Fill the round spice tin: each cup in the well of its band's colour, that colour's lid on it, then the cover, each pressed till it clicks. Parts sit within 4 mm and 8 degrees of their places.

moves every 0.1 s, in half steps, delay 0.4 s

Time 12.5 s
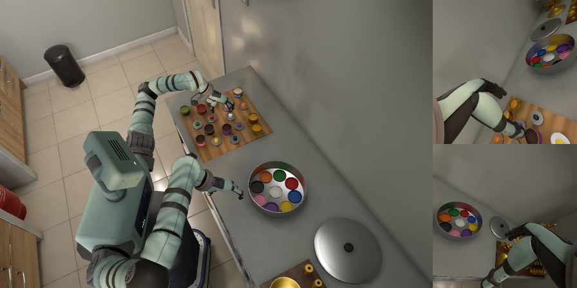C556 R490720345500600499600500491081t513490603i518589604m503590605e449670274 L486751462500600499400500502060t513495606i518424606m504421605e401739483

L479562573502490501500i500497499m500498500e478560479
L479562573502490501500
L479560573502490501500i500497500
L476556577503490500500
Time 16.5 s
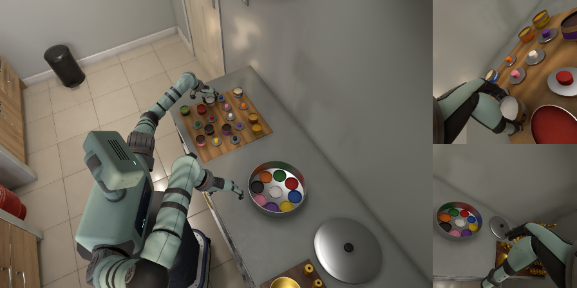C556 R490720345500600499600500491081t513490603i518589604m503590605e449670274 L469802525500600500403500474047t513492605i518433605m503433605e396773471

L498478499t501485498e505496504
L500456497e503486510
L503430490e498472516
L507412478500502500500
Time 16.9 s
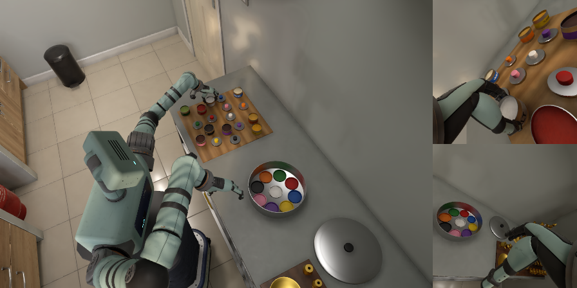C556 R490720345500600499600500491081t513490603i518589604m503590605e449670274 L469802525500600500403500474046t513492605i518434605m503433605e396773471

L520418455500506500500
L533438430500508500500
L541462413500508500500
L546482407498508499500
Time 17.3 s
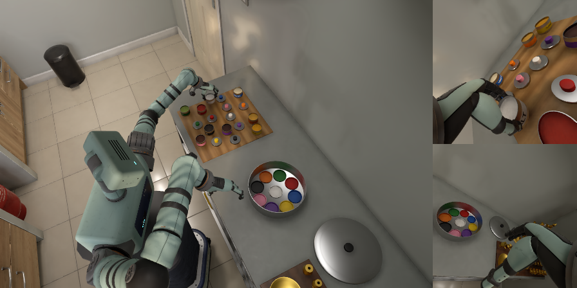C556 R490720345500600499600500491081t513490603i518589604m503590605e449670274 L470788523500600500403500474046t513492604i518434605m503433605e395768475

L547494405498510499500e516506499
L546496403498512499500e522506501
L546496403498510499500e525500503
L545498404498510499500e529498504
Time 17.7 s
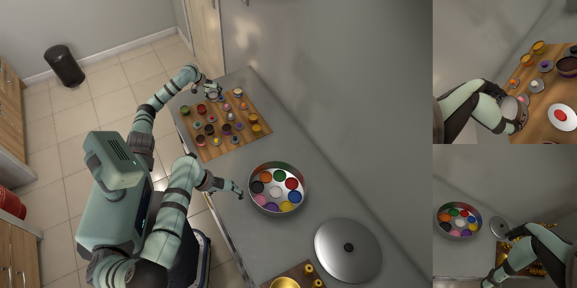C556 R490720345500600499600500491081t513490603i518589604m503590605e449670274 L478780508500600501402500479046t513492604i518434605m503433605e395764476

L546496403498510499500e538494505
L546496403498510499500e545492506
L548496404498510499500e551490505
L548498404498510499500e556488504
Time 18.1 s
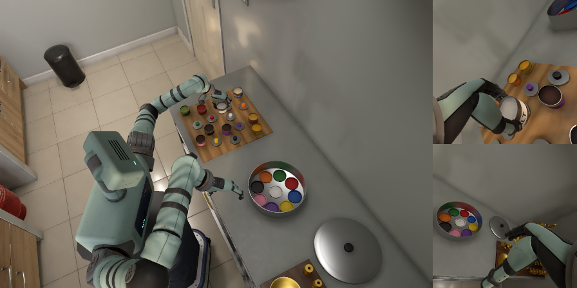C556 R490720345500600499600500491081t513490603i518589604m503590605e449670274 L489780487500600501401500487046t513492604i518434605m503433605e400764477

L546498403498510499500e564488500
L546496403498510499500e570488496
L548494404498512499500e576490491
L546496403498512499500e581496485
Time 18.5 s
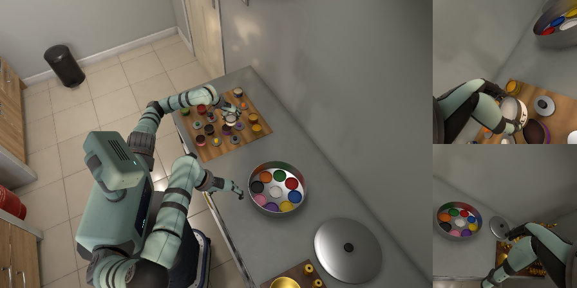C556 R490720345500600499600500491081t513490603i518589604m503590605e449670274 L500780466500600500400500494046t513492604i518434605m503433605e411761479

L548496404500510497500e581502477
L548494404500510497500e586510466
L547494401498510499500e588516458
L547496401498510499500e587518449
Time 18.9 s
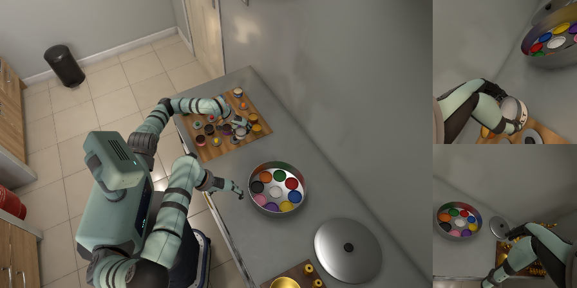C556 R490720345500600499600500491081t513490603i518589604m503590605e449670274 L512780443499600500400499503046t513492604i518434605m503433605e427758477

L547496401498510499500e582520441
L547496401498512499500e578518433
L547494401500512497500e575516428
L547494401500510497500
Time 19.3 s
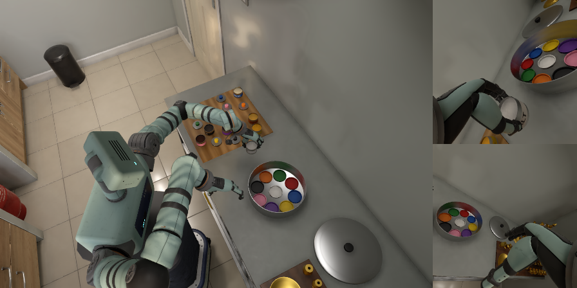C556 R490720345500600499600500491081t513490603i518589604m503590605e449670274 L522780425500600500400499509046t513492604i518434605m503433605e446760469

L545496404498510499500
L542496409498510499500
L534496426501508498500
L523494448
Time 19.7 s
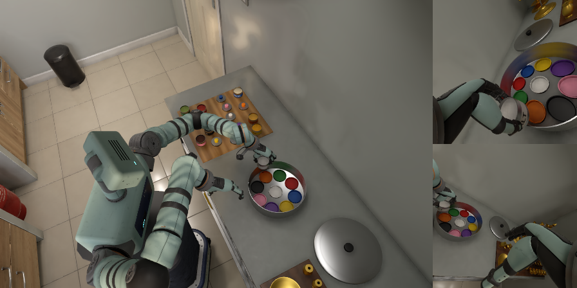C556 R490720345500600499600500491081t513490603i518589604m503590605e449670274 L533780404500600500401500517046t513492604i518434605m503433605e462763454

L508494471500504497500t499486499m501506499
L500496490
hold
hold
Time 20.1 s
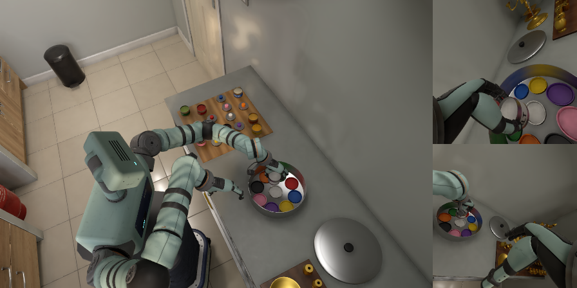C556 R490720345500600499600500491081t513490603i518589604m503590605e449670274 L542780387499600500403499523046t513492604i518434605m503433605e472763441

L500512500
L502530501
L502548501t501485499
L499558502
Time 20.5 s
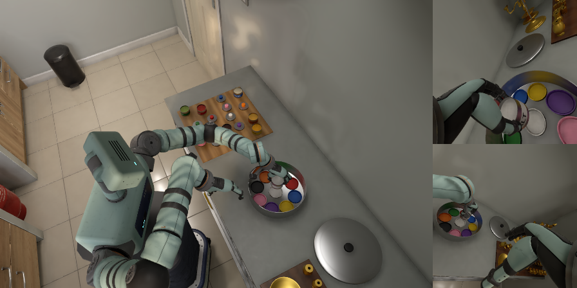C556 R490720345500600499600500491081t513490603i518589604m503590605e449670274 L543780385500600500403500524046t512492604i518435605m503433605e472763440

L497554500
L497544498
L497532498
L497522498t501489499i500506499m500505499
